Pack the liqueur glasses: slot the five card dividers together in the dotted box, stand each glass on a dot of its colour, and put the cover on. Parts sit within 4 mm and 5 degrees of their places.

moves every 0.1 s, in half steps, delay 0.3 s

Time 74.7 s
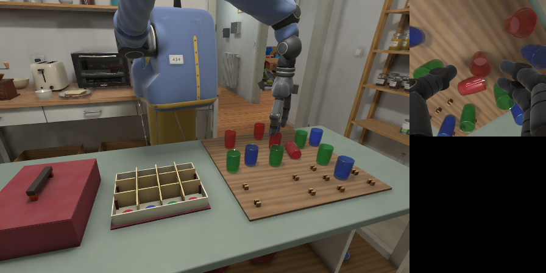C524 R571576440499600500549500587067t500454677i515544678m485544678e476447411

hold
R502502501t500501500m500499500
R502516501t500509500i500491500m500491500
R500532500500498502500t500512500i500488500m500488500
R500536500t500512500i500488500m500488500
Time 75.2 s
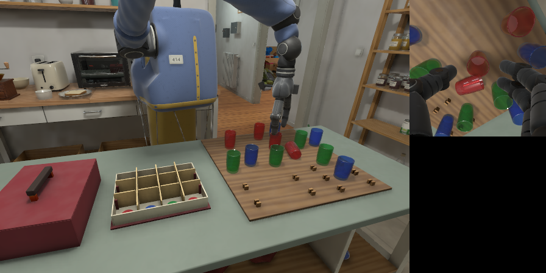C524 R572577440500600500548500588067t500454677i515544678m485544678e476448411

R500528502t500512500i500488500m500488500
R500512502t500512500i500488500m500488500
R501502504t500507500i500493500m500493500
Rt500503499i500499500m500500499
Rt500506497i500497498m500498498
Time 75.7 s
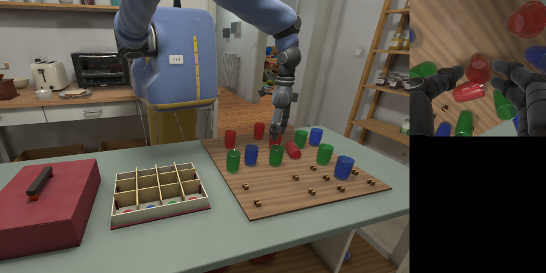C524 R572584440499600500547500588041t500468677i515532678m485531678e478453409

R500500502
Rt500508498i500493498m500494499
hold
hold
R500480502m500495499
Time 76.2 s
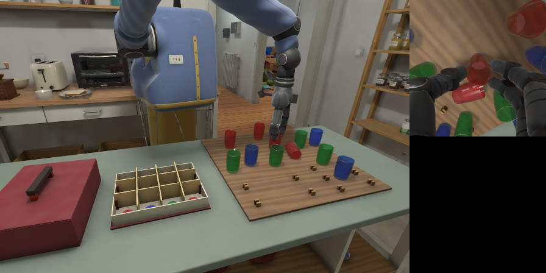C524 R572584440500600500547500588034t500472676i515529678m485528677e478453409

R499456502e487476505
R493428497e473456508
R483410490e459446508
R459418473t500508498i500492499m500494499e438452498
R434442454t500509497i500492498e421468486
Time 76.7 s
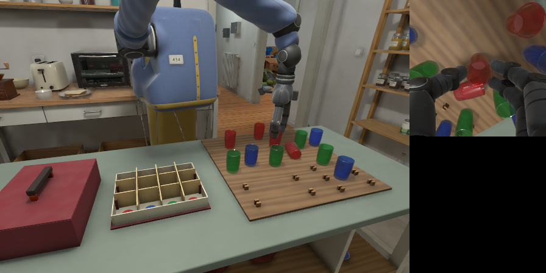C524 R572580440500600500547500588033t500472677i515529678m485527678e476450410

R420470441t500510497i500491498m500493498e410484476
R415490438e410496474
R416498440e410500476
R416498442e411500480
R414498440t500509498i500492498m500494499e410502482
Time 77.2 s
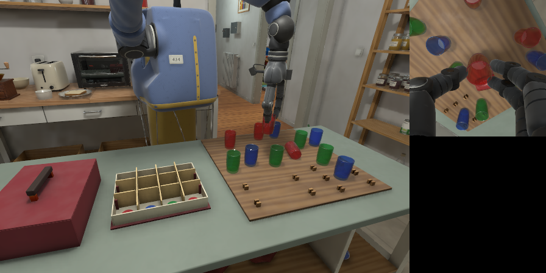C524 R558563430500600500547500588033t500472677i515528678m485527678e458439408

R413496438t500507498i500493498m500496499e410504486
R413496438e411504490
R415496438m500495499e412506492
R415498438e415506496
R414498440e415508497
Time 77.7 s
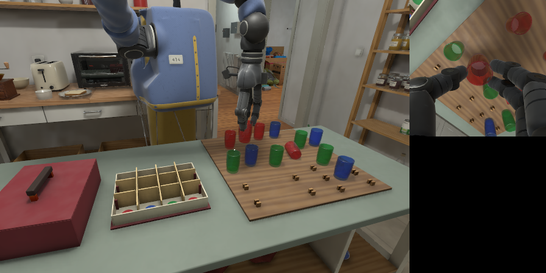C524 R534563412500600500547499588033t500472677i515528678m485527678e432439403

R414496440e416508501
R414496440e418510503
R414496440e419512505
R413496438e424512508
R413496438e428512509
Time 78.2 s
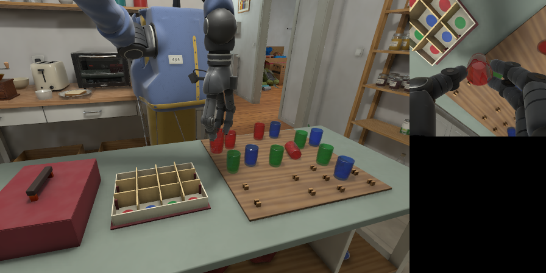C524 R510563394500600501547499588033t500472677i515528678m485527678e408440402

R413496438e432512510
R416496440e435514511
R416498440t500509497i500492498m500494498e439516512
R414498440t500510497i500491498m500493498e444514513
R414498440e446514513
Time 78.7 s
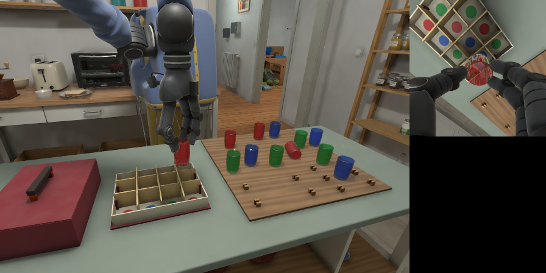C524 R486563377500600501547499588033t500472677i515528678m485527678e386443405

R419512443e452522507
R428528447i500491497e463528501
R453536468e478528495
R478534487e492526492
R496520499e501514494
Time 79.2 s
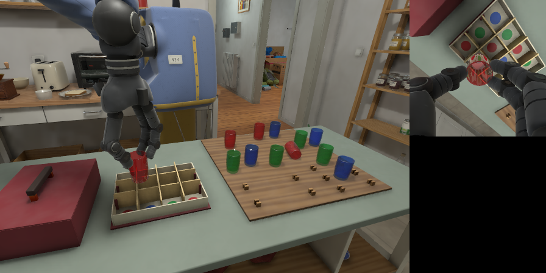C524 R463565360501600501547499588033t500472677i515528678m485527678e370447408

Rt500507498i500493498m500495499
hold
hold
R502508501
R505522503500502498500
